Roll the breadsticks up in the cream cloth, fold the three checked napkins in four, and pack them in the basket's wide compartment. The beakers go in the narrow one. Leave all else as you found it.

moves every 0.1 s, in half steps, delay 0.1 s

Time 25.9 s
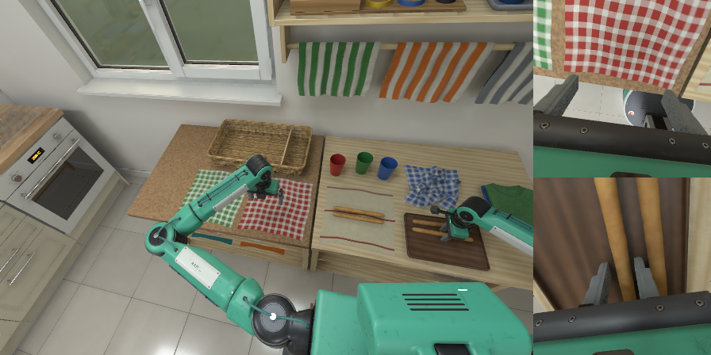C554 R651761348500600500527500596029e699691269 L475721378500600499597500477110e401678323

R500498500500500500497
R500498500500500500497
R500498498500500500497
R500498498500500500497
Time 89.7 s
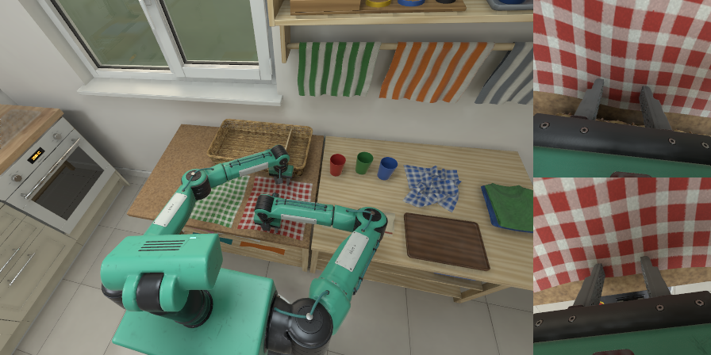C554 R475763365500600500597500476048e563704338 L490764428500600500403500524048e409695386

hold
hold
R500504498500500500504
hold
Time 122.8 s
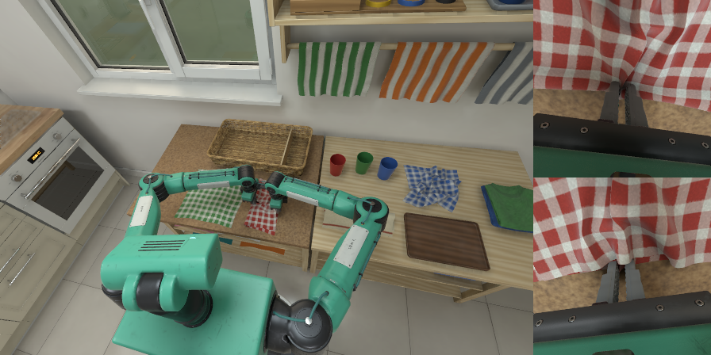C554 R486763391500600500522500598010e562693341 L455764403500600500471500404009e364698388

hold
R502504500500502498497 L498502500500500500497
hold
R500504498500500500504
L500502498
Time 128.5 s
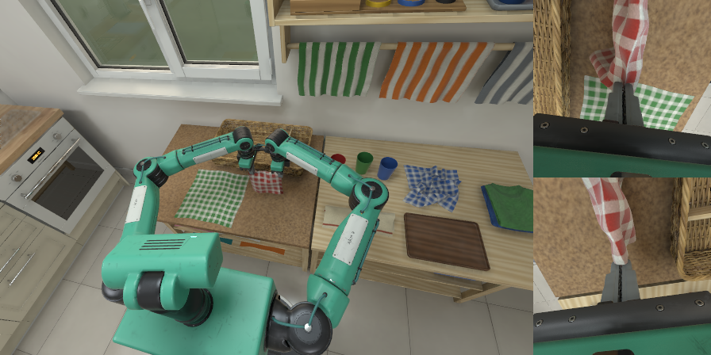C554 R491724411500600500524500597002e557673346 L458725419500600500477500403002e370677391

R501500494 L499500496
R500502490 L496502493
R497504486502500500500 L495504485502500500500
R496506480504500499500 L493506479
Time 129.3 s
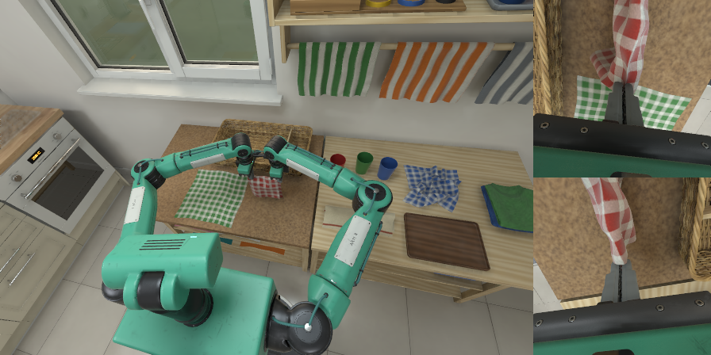C554 R489728405501600504523496597002e561675343 L457729413502600504477504403002e365680390

R492530463510500498500 L490528461510500498500
R490534461510500498500 L490532463510500498500
R492534463509500496500 L490534463510500498500
R492532463509500496500e511508494 L490534463510500498500
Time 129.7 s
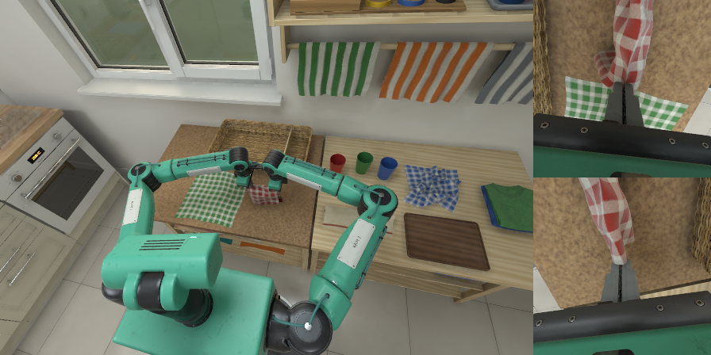C554 R487735397502599511523489597002e565678341 L455736405503599511477511403002e360684389

R492532463510500498500 L490532463510502498500
R492532463512500497500 L492532463512502497500e487508497
R492534461510500498500 L492532463512500497500e489514496
R490532463510500498500 L490530463510500498500e491520496
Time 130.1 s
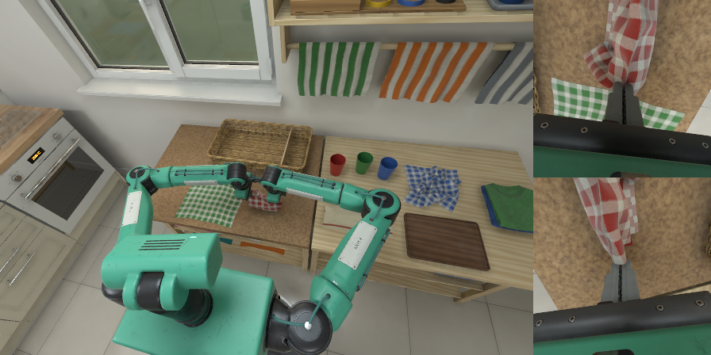C554 R486743389505598519523480595002e567680339 L453743397505598519476520405002e357687388

R490532463511500496500 L490532463510500498500e495516497
R492532463511500496500 L490532463512500497500e497518497
R492530463510500498500 L490532461512500497500
R492530463510500498500 L490530463510500498500
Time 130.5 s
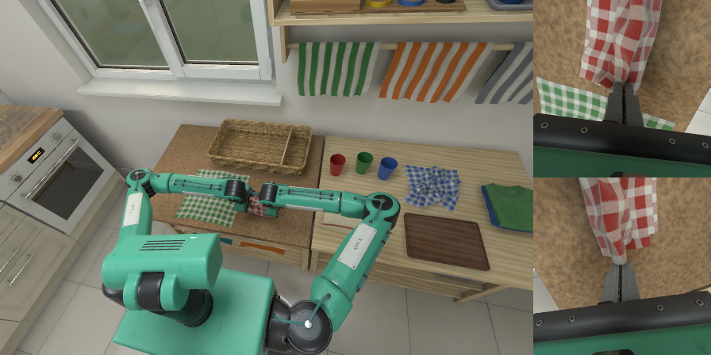C554 R484750381507596527523472593002e567685338 L451751389507596527477528407002e356691387

R492530463512500497500 L490530463510500498500
R492528463510500498500 L490528463510500498500
R493524467507500496500 L491524467508500498500
R494520471505500497500 L492522471506498501500
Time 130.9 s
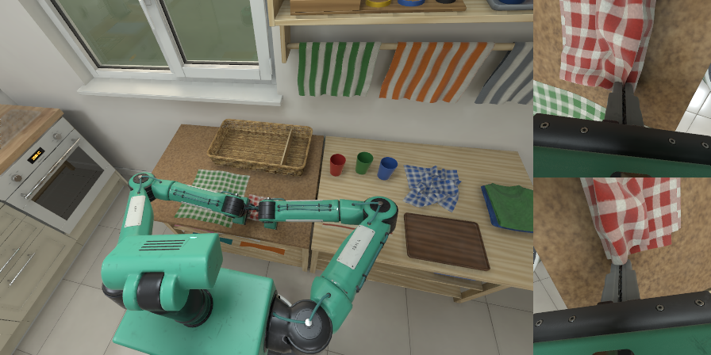C554 R482757373508593535522464591002e567690338 L449757381509593534478536409002e355696386

R493516475504500499500 L493516477504498501500
R496512480504500499500 L496510480504500499500
R497506486 L497508486
R498504490 L498504490
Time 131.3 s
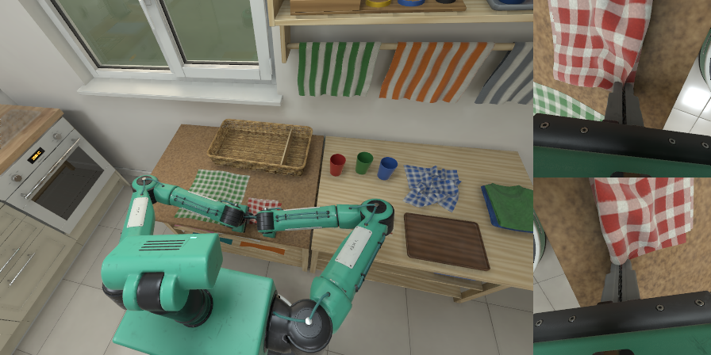C554 R481760369509592538522461590002e566692338 L448761377509592537478539410002e356699386

hold
hold
hold
hold
R500498498500502500514 L500502498500500500514
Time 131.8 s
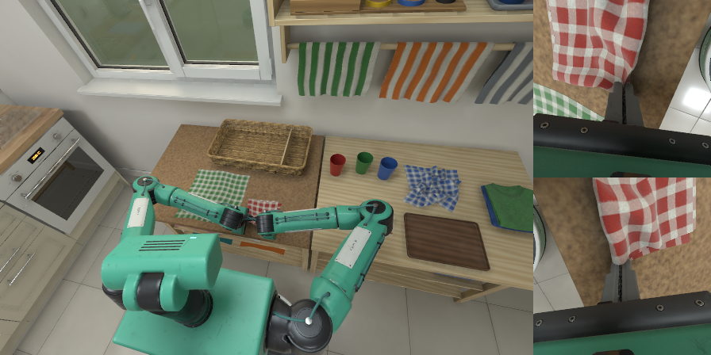C554 R480761368509592538522461590002e566693338 L448761376509592538478539410002e356699386

hold
hold
hold
R498492492498498500500 L498492492496500501500
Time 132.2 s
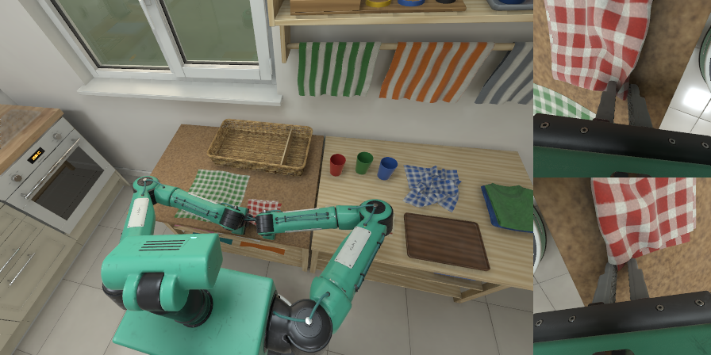C554 R480761368509592538522461589016e566693338 L448762376509592538478539410016e356699386

R498484480490498502500 L494482481490500502500
R497474474486500503500e502482500 L491474475487500505500
R497468478486500503500e504478499 L491468479487500505500
R499466484484500503500e508474498 L493464485484500503500
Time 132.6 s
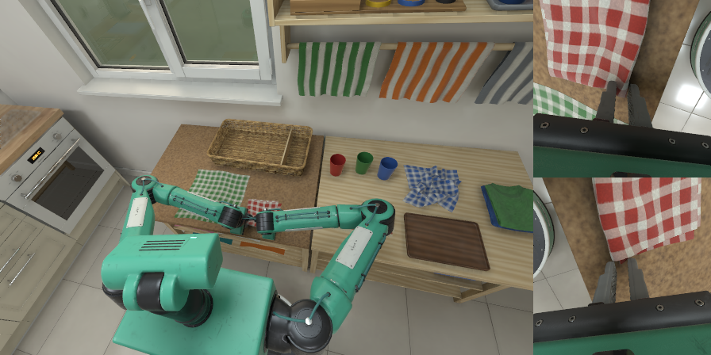C554 R480757364507595531522468592016e567689338 L446757372507595531478531408016e356696386

R502464489484500503500e507476496 L494464489484500503500
R502462491484500503500 L494464493484500503500
R502462489484500503500 L494464493484500503500
R502464489485502505500 L494464491485500505500
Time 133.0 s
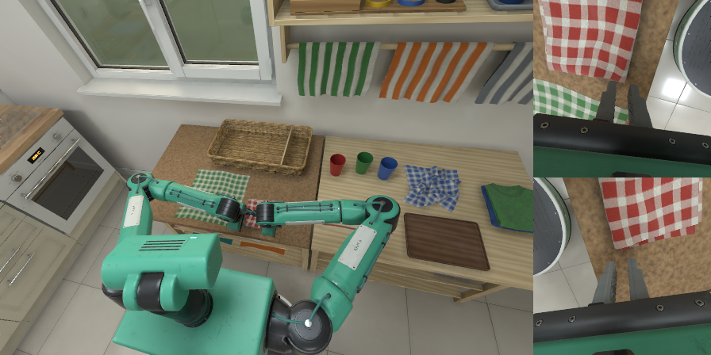C554 R480749362505598519523480595016e569684337 L445750371505598519477519405016e354692387

R502464489485500505500 L494462491487500505500
R502472491488500503500 L496472491488500503500
R499486494 L497486495
hold
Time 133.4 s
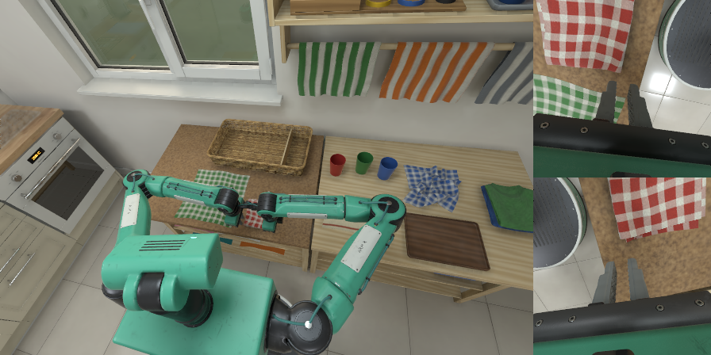C554 R481742360502600510524490597016e570682336 L444743369503600509477510403016e353689387

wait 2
L500500498
hold
L500500498
L500500498
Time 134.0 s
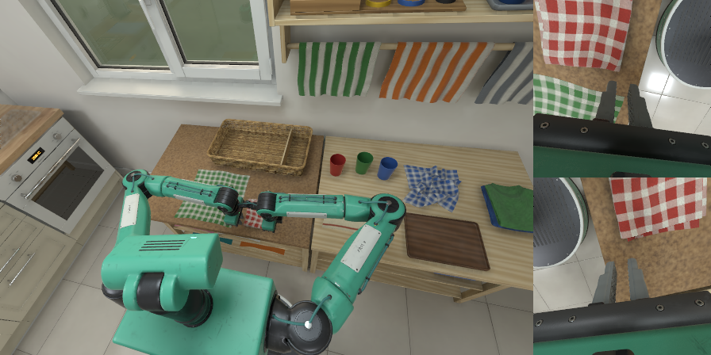C554 R480742360502600510524490597016e570682336 L444743369503600509477510403016e353689387

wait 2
B500501500
B500506500
B500516500
B500528500
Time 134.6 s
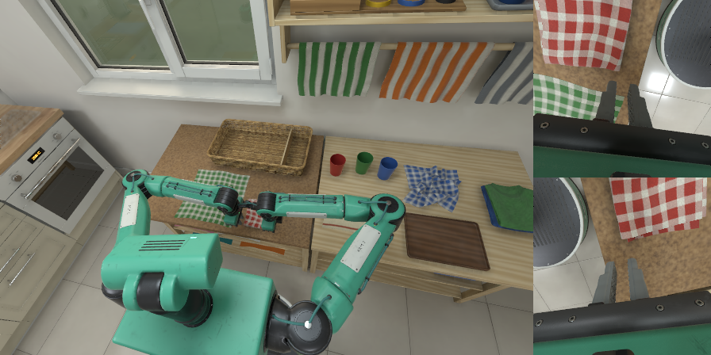C554 R479742360502600510524490597016e566682337 L443743369502600509477510403016e350689388

B500539500
B500548500
B500555499
B500560499
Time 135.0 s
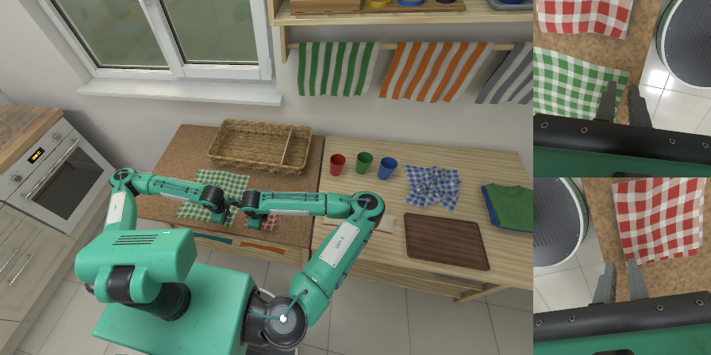C554 R461742365502600510524490597016e547682342 L424743374502600509477510403016e330689392

B500563500
B500563500
B500562500
B500558500
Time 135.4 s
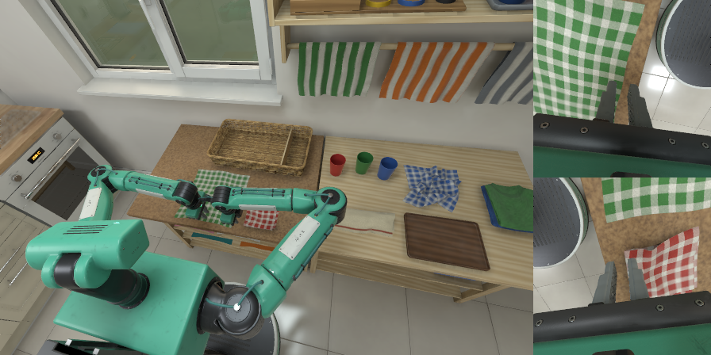C554 R434742371503600510524490597016e520682348 L397743381503600509476510403016e303689399

B500553499
B500545499
B500536500
B500525500
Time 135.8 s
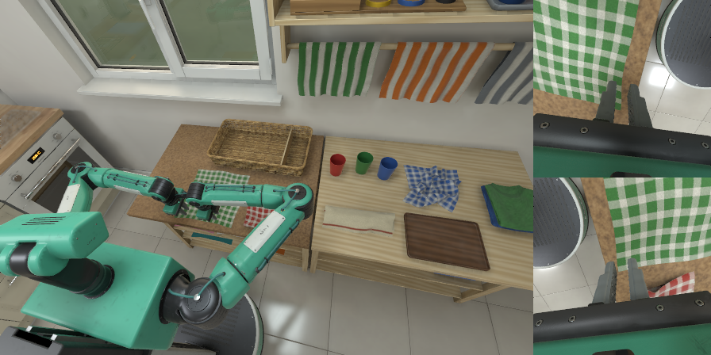C554 R412742377503600510524490597016e500682353 L375743386503600509476510403016e284689404

B500513500
hold
hold
hold
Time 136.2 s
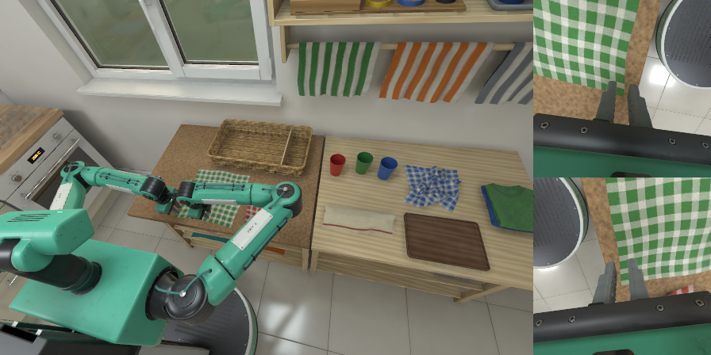C554 R408742378503600510524490597016e497682354 L371743387503600509476510403016e281689405

hold
hold
hold
hold
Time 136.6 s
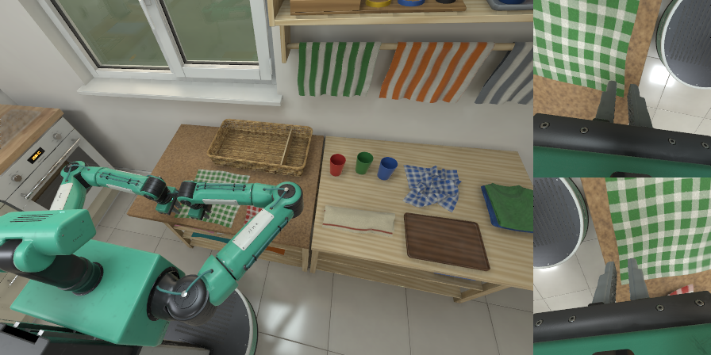C554 R408742378503600510524490597016e497682354 L371743387503600509476510403016e280689405

R500498502500496500500 L500498498500496500500
R501496506500490500503 L500496498500492500503
R503494514500484498500 L504494499500484500500
R507494521500478498500 L508494500498478498500
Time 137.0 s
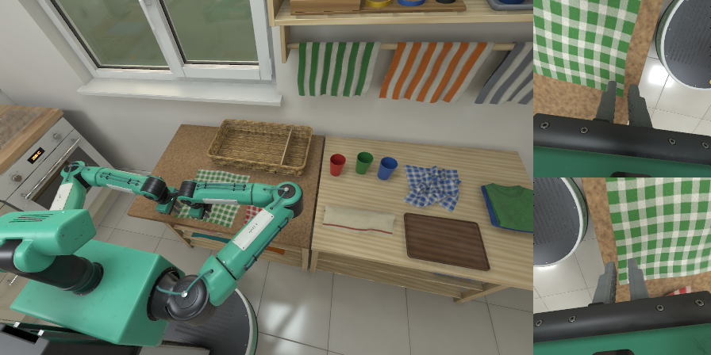C554 R408742379502600509519490598019e497681354 L371743387502600509481510402019e281690405

R509494531498474498500 L510498500498474498500
R508494537498470498504 L512500499498470498504
R505494544498470498500 L516500501497470497500
R507494550498470498500 L518502500497470497500
